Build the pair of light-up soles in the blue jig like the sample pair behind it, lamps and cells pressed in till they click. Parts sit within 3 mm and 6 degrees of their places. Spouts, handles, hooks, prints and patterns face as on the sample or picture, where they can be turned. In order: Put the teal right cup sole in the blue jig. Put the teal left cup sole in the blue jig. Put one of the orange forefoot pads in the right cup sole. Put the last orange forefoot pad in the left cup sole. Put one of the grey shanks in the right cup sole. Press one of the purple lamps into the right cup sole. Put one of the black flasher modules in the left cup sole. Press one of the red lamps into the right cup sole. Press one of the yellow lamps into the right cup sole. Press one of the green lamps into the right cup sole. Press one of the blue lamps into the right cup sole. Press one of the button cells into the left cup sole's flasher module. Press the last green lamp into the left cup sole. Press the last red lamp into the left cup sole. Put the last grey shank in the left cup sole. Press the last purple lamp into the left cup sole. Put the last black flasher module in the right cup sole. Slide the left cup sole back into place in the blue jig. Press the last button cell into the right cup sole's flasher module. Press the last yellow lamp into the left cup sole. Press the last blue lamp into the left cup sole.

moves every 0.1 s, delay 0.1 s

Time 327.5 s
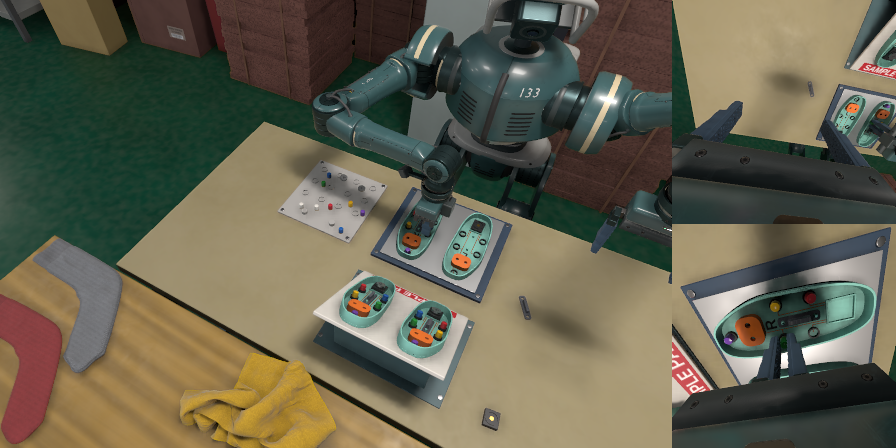C551 R551717422500600500550500587011e495669471 L621661358500600500414500551110e675616409

R500501500
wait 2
R500507500
R500513500
R500514500
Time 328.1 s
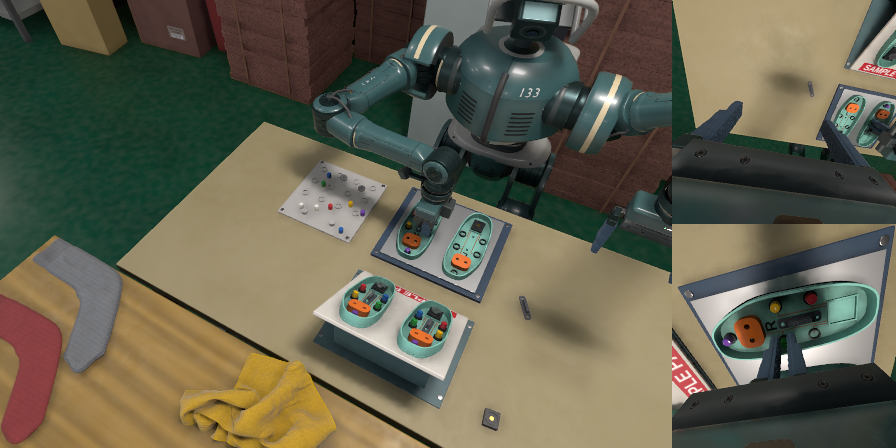C551 R551718422500600500550500587011e495670471 L621661358500600500414500551110e675616409

R500514501
hold
hold
R500506500
R499501500501500500510
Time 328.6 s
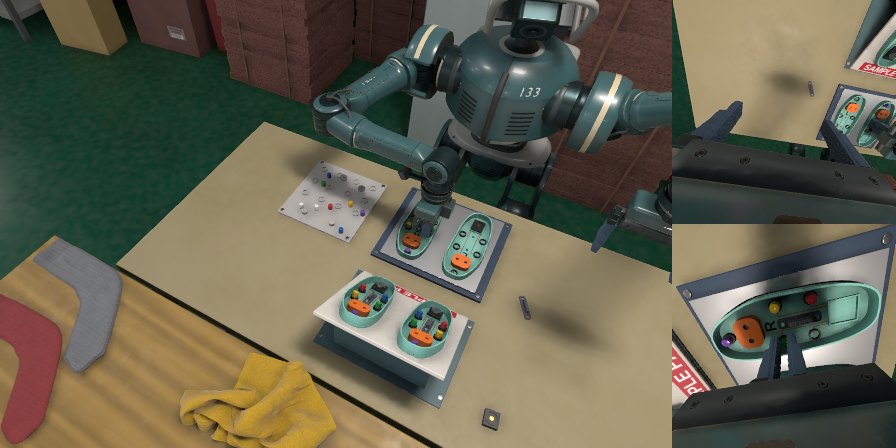C551 R551719422500600499550501587011e495670471 L621661358500600500414500551110e675616409

R500500500501500500504
hold
hold
R500499500
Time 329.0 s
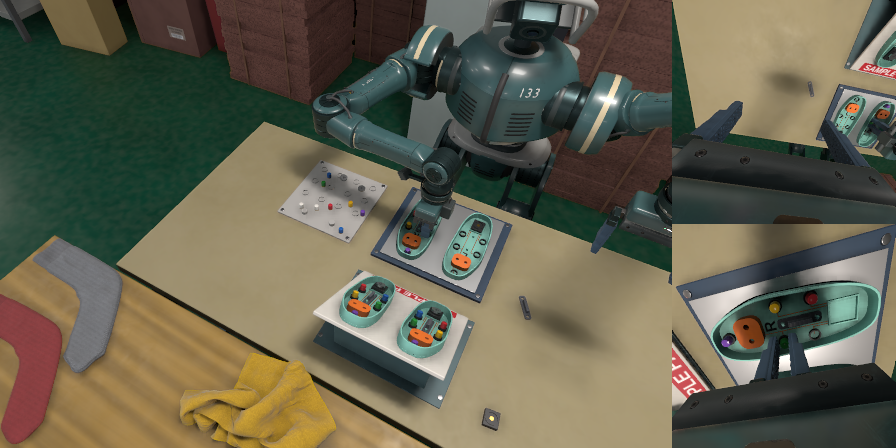C551 R551719422500600500550500587015e495670471 L621661358500600500414500551110e675616409

R500493500
R498485501499500500500
R490476508
R480471517500500500506
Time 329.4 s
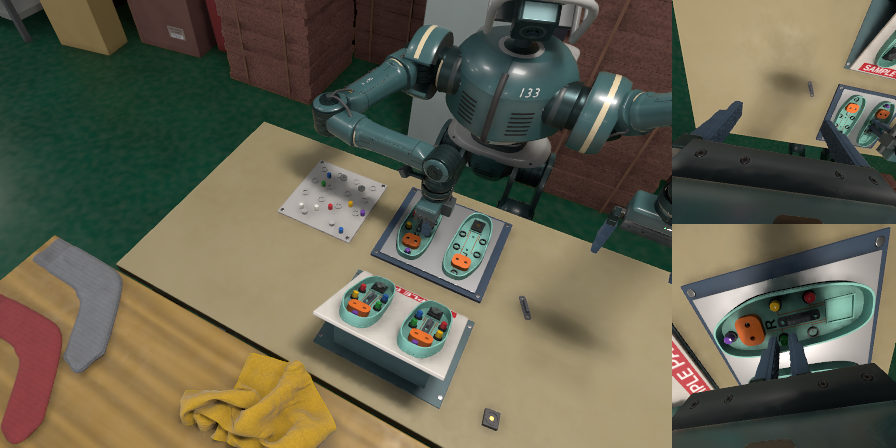C551 R551716422500600500550500587015e495669471 L621661358500600500414500551110e675616409

R468476527
R458485536
R453494541
R452498542
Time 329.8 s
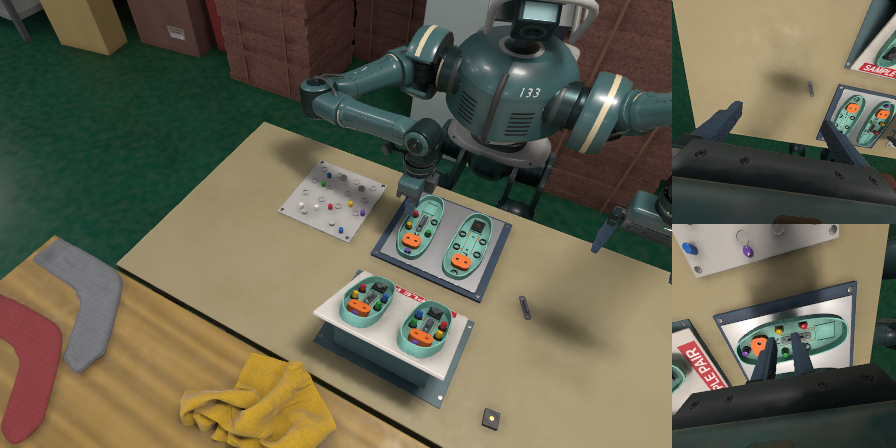C551 R539706432500600499550501587021e486665484 L621661358500600500414500551110e675616409

R452501541
R452501541
R452500541
R453500541
